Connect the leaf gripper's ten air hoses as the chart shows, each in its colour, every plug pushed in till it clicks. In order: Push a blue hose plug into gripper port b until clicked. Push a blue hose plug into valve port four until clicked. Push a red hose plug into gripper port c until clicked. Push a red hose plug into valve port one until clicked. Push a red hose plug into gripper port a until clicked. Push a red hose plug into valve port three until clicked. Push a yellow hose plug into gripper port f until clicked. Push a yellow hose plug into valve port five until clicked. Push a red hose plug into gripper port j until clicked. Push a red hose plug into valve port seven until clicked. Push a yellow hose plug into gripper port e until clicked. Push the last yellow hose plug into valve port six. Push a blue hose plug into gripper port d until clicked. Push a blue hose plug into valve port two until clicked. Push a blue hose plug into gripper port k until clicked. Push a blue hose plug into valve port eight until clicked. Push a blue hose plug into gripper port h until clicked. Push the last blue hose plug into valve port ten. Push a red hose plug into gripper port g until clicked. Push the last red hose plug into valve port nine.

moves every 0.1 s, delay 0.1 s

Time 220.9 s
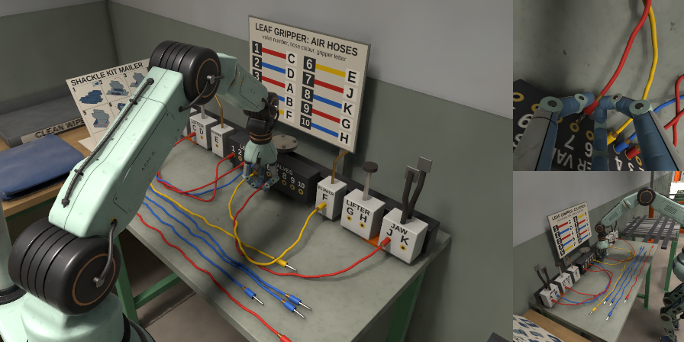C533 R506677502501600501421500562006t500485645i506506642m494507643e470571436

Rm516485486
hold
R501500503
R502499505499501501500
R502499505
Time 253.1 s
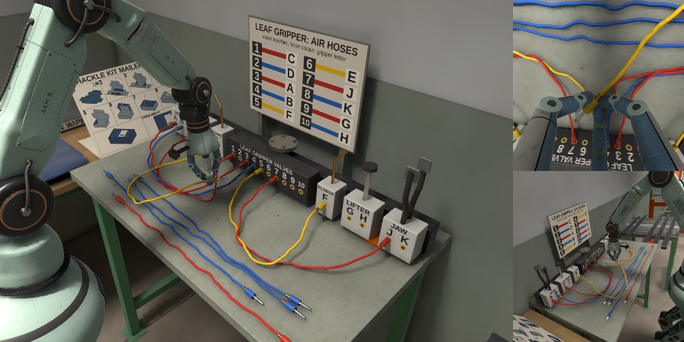C533 R469661492512599498471505596006t500483646i506506644m494506643e422541447

R500452482500485496500i480486483m517488486
R514481494496485499500t500520489
R530512511493484502500m517488487
R537533524491483504500
R534540527491483504500
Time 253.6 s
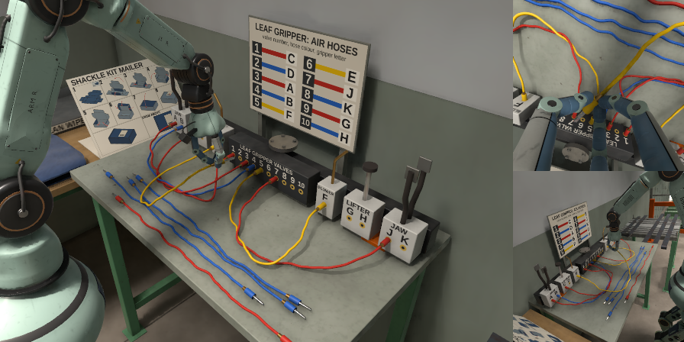C533 R477650490514599497445510583006t500483646i505506644m494506643e416536440

R531542527492483504500
R530541526494484503500
R530538526496487502500
R527534524498490501500
R521525520500494499500
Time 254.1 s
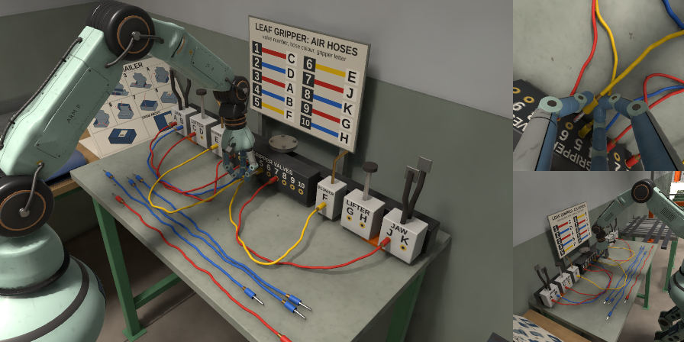C533 R494671504510599488423515562006t500483646i505506644m494506643e436558460

R515516515
R508508508501499498500
Rt500518490i483487486m514490489
Rt500514493i487490491m510492493
hold
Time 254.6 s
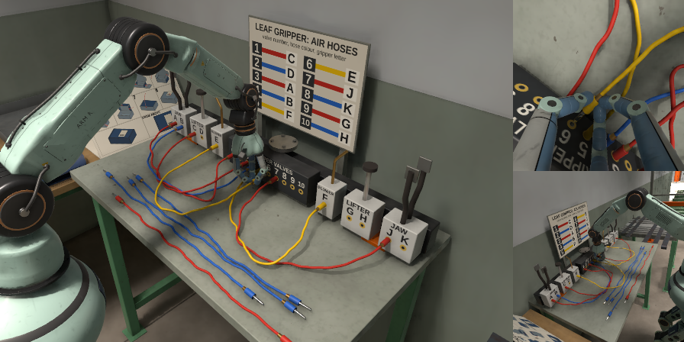C533 R499677509512599489421516559006t500483646i505506644m494506643e441567465

hold
R502500501499498502500
R504499502498496504500
R505500503
R505500503
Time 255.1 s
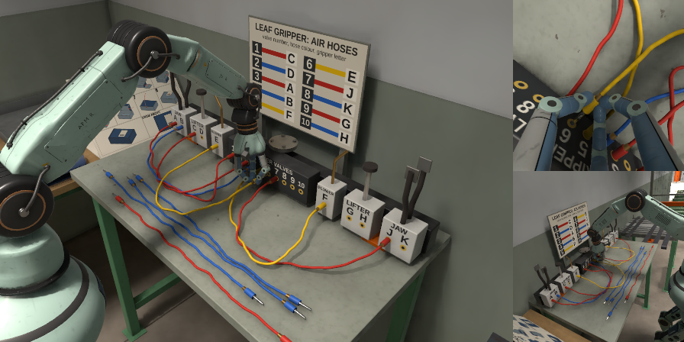C533 R500677510509599487419515556006t500483646i505506644m494506643e442569466

R504500503
R504500504
R504500504501500499500
R504500504502500497500
R504499503504500495500
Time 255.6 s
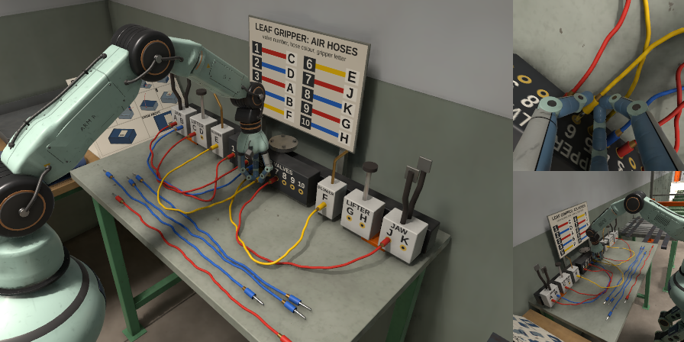C533 R502677512510599488419515556006t500483646i505506644m494506643e444571466

R503500503506500494500
R503500503509500491500t500515493i486489489m511491492
R503500504511500489500t500517491i483487486m514490489
Rt500519490i480486484m516488488
R501499502503500497500t500520488i480486483m517488486
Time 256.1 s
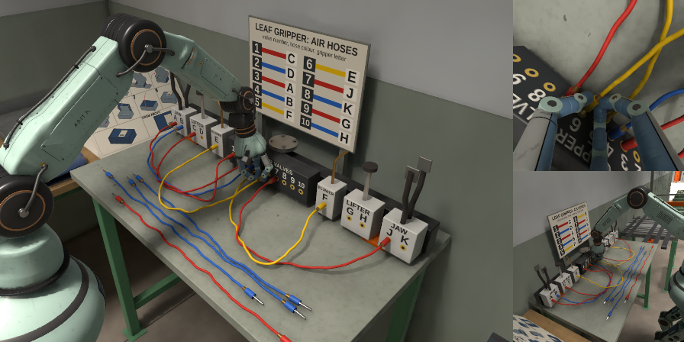C533 R504677514524597502421518559006t500483646i505506644m494506643e441565464

Rt500520489
hold
Rt500515492i485489488m513490490
R500500500501500499500t500505498i495496497m505497497
R498501500503500497500t500499500i501500500m499501500
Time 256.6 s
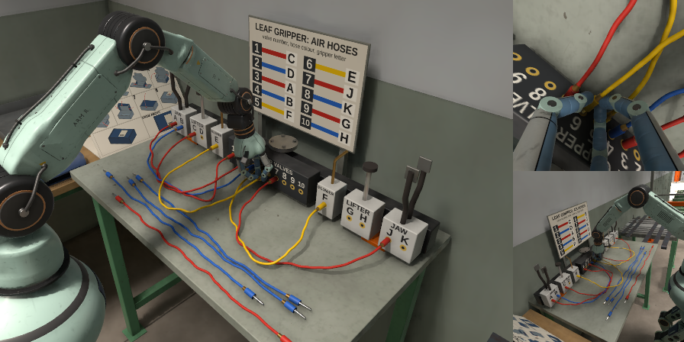C533 R504677514525597503421519559006t500484646i505506644m494506643e440564463

R498501499505500496500t500497500i503501500m497502500
R499501499506500494500t500496499i504502500m496503500
R499502498506500493500t500494500i510504501m492504502
R498502497507500492500t500503500i502498502m497499503
R498501497508500491500t500503501i501498502m497499503
